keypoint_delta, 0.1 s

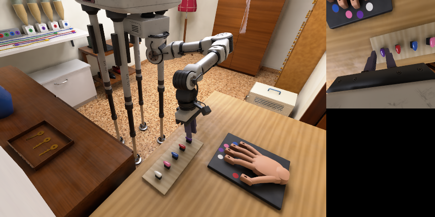R 121 490 463, 20 97 -16, -62 0 -78, 25. Base. Camera 1353, 1 62 78, 100 -2 0

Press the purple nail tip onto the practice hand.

R501515495500500501500500500 B500500500
